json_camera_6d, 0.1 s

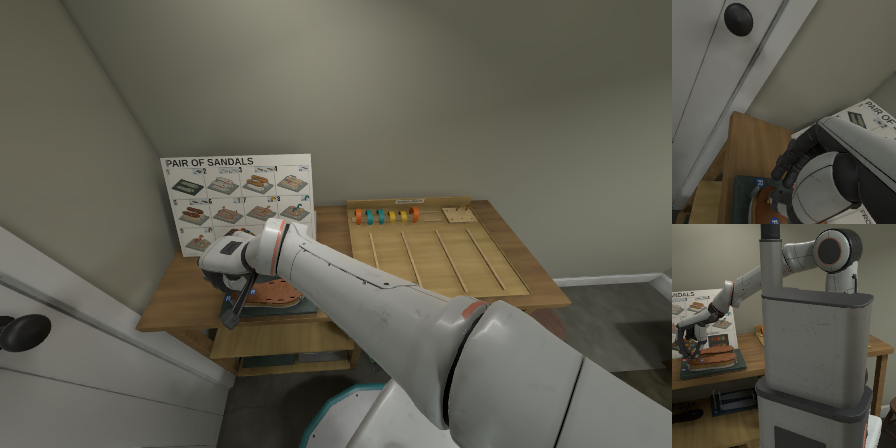R -252 155 554, -17 63 76, -89 -43 16, 12, tips 22 51 176, 34 84 178, 9 84 177, -14 57 93, -31 55 84. Base. Head 43 46. Camera 1389, 0 -69 -72
{"arm": {"position": [-0.252, 0.155, 0.554], "rotation": [-0.433, 0.648, -0.626, -0.886, -0.435, 0.162], "gripper": 0.012, "thumb": [0.022, 0.051, 0.176], "index": [0.034, 0.084, 0.178], "middle": [0.009, 0.084, 0.177], "ring": [-0.014, 0.057, 0.093], "little": [-0.031, 0.055, 0.084]}, "base": [0.000, 0.000, 0.000], "head": [0.750, 0.804]}

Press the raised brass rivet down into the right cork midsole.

{"arm": {"position": [-0.253, 0.158, 0.557], "rotation": [-0.432, 0.649, -0.626, -0.886, -0.434, 0.162], "gripper": 0.014, "thumb": [0.022, 0.048, 0.177], "index": [0.034, 0.084, 0.178], "middle": [0.009, 0.084, 0.177], "ring": [-0.014, 0.057, 0.093], "little": [-0.030, 0.055, 0.084]}, "base": [0.000, 0.000, 0.000], "head": [0.749, 0.804]}
